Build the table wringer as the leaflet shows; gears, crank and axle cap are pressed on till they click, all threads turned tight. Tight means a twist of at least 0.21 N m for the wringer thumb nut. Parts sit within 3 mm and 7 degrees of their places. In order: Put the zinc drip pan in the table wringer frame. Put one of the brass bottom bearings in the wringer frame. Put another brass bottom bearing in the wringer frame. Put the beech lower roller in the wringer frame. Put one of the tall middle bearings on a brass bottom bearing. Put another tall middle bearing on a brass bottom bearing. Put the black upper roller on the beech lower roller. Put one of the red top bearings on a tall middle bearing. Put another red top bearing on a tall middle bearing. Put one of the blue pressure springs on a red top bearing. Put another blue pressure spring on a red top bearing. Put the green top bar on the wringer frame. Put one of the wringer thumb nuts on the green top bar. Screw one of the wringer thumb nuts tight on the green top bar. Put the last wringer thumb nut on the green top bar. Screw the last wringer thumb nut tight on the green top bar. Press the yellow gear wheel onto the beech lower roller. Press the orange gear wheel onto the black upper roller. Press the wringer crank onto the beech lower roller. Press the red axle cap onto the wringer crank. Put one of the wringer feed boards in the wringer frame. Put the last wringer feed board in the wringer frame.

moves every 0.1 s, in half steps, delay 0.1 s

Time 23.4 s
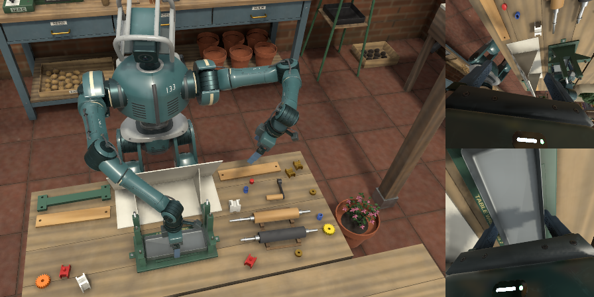C547 R472840442500600500525500403090e412749470 L541768500459591511473500404110e574728567

hold
hold
R500500500500500498512
hold
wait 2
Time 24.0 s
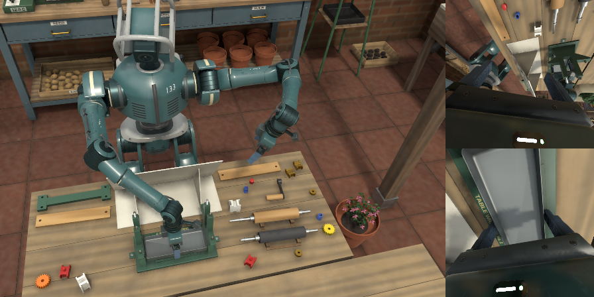C547 R472840442501600500525500403100e411749470 L541768500459591511473500404110e574728567

L500500500500500500460
R500484500 L505510507500490500460
R500462500 L515524515500476500460
R498440500 L527542529498460500460
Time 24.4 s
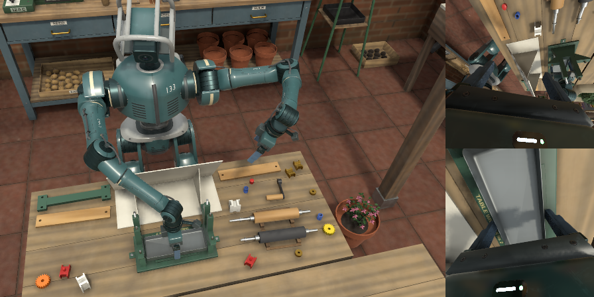C547 R472839442501600500525500403102e411748470 L541768500459591510476500403098e574728568

R498426500 L537556538498444502460
R490418501 L542564544498434502460
R482418504502500498500 L546568545500430502464
R463412507503500494500 L548570547500430500500
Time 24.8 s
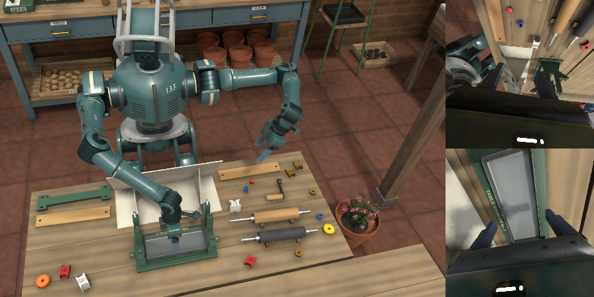C547 R471824442501600500525500403102e407738469 L548779507457590493513499401062e576744585

R443406511503500492500 L548570547498430500500
R430400513503500490500e403430509 L548570549498430500500
R426400515503500488500e396436518 L550570549500428500500
R426400515503500488500 L552570549500428500500
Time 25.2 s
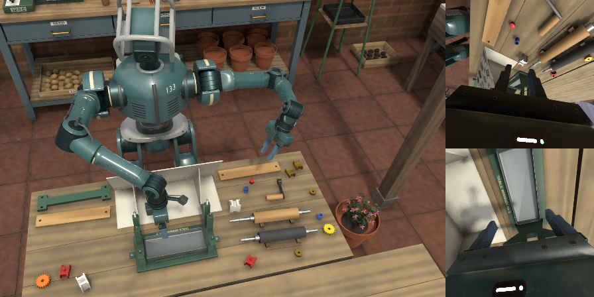C547 R460805444506600501525500403102e391725470 L559794517466590472560498420035e568765604

R424402515505500490500 L554570549498430500500
R422402515505500490500 L553570551498430500500e427544565
R420404514505500490500 L553570551500430502500e428540555
R414412516503498488500 L551570551500430502500e437516554
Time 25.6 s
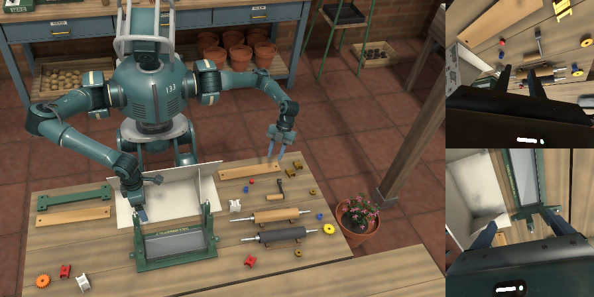C547 R445784447514599503525500403102e369716476 L570809528484589457592498461035e553777620

R406424519503500486500 L553572553500430500500e451480556
R393444522506500484500 L551568553500432500500e467456551
R385462523506500484500 L549564551498434500500e480450538
R381486523506500484500 L540552542498446500500e492458523
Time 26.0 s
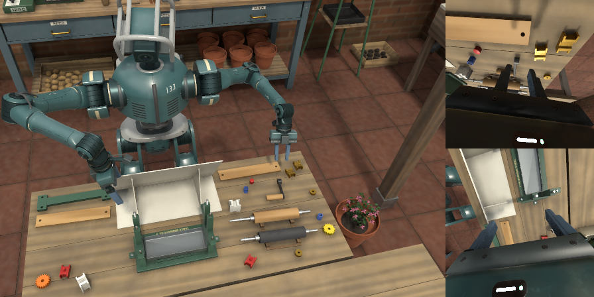C547 R425767451524597505525499403102e347715487 L581824539506589454599499511035e543775631

R379502523506500484500 L529536531500462500500e499468514
R383514521506500484500 L516520518500478500500e501480506
R394516520505500486500 L507508507
R416514516505500488500
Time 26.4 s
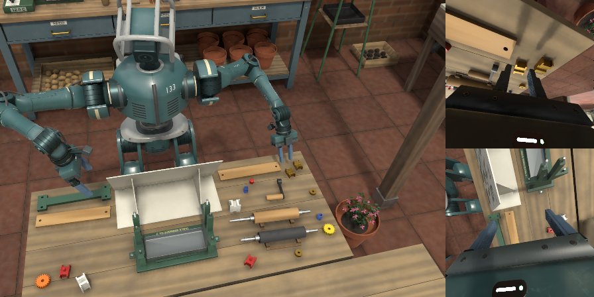C547 R400766456536593508525499403102e326728502 L587832546519588457592500540035e542768634

R441510510503500492500
R465506505
hold
R498502500
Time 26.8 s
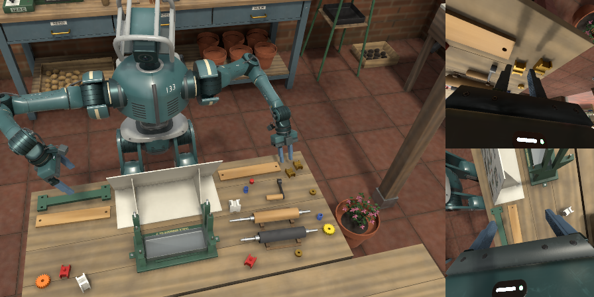C547 R387768459542590510525500403102e319737511 L588832546519588457591500541035e542768634

hold
hold
R500500500
L502506496
L507520489500502500500e523488486
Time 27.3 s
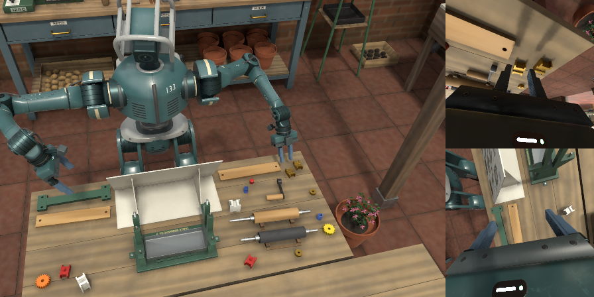C547 R386768459541590510525500403102e319737511 L588832546519588457591500541035e542768634

L512532481500504498500e536480479
L512534481500504498500
L512530483500502500500
L507526485
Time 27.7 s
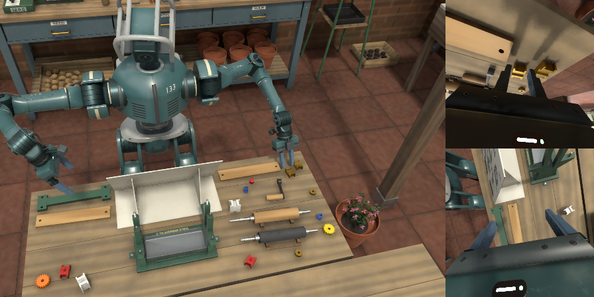C547 R386768459541590510525500403102e319737511 L590838542519588457592499539035e547766631

L505522488
L503512494
hold
L500500500
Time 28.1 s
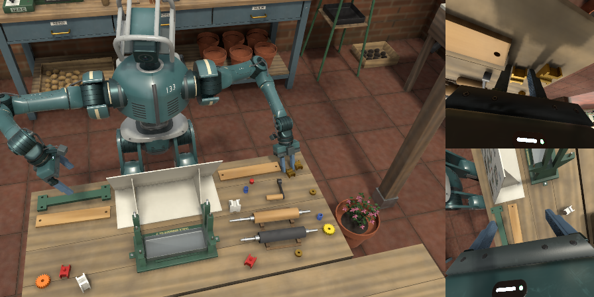C547 R386768459541590510525500403102e319737511 L591842540518588456592500538035e550767627

L500500500500500500465
hold
hold
hold
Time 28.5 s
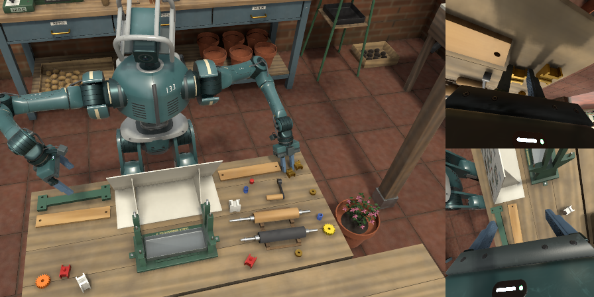C547 R386768459541590510525500403102e319737511 L591842540519588456592500538029e551767627

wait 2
L500478500
L494454495
L474434475500502500500e497490506
L456424456e504496498
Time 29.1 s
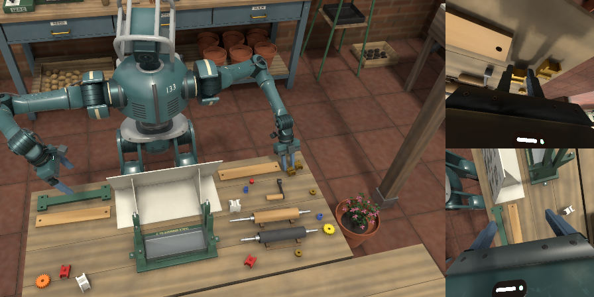C547 R387768459541590510525500403102e319737511 L591838540518588457592500538029e550765628

L441418440500504500500e515498487
L434416433e529494475
L430414431498504500500e536494463
L430416431498504500500e545488454
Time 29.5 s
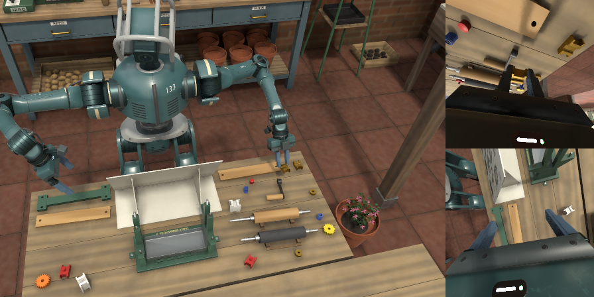C547 R386768459541590510525500403102e319737511 L579821529518588456593499536029e553764626

L430416433500504500500e552486441
L430416433
L432416431500504502500
L430420431
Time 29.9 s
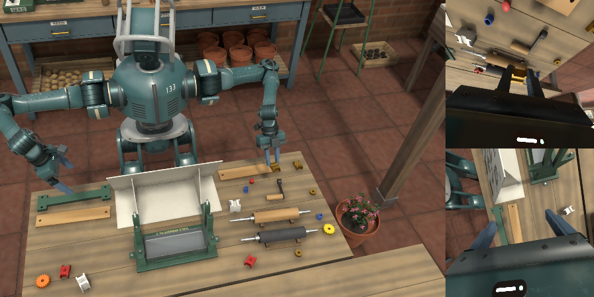C547 R386768459541590510525500403102e319737511 L564803514517588456594499534029e564761613

L426424429500504500500
L423432424500504500500
L419444420498504500500
L416458416498504500500
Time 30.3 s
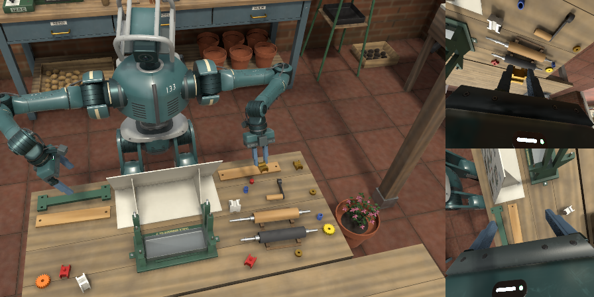C547 R386768459541590510525500403102e319737511 L549787499515588456595499532029e575749590

L410472413500504500500e496424357
L408484411500504502500e479426361
L408492411498504500500
L408496411498506500500
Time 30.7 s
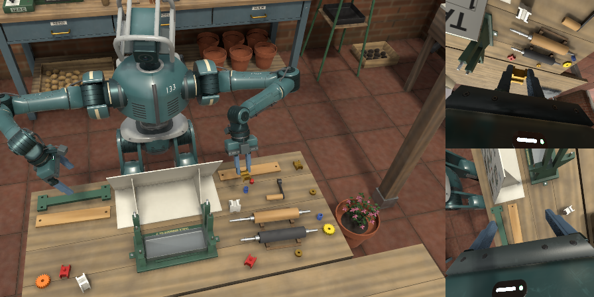C547 R386769459541590510525500403102e319737511 L531781481514588455596500530029e574733560

L408498411
L408500411500506502500e434472387
L415504418
L428510429498504500500
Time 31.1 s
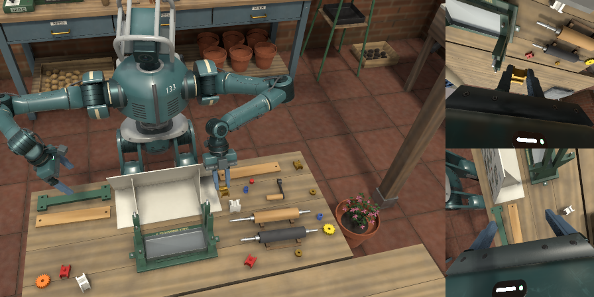C547 R386768459541591510525500403102e319737511 L511780463513588455596500526029e563725534

L454522455
L482532480
L498524496
hold
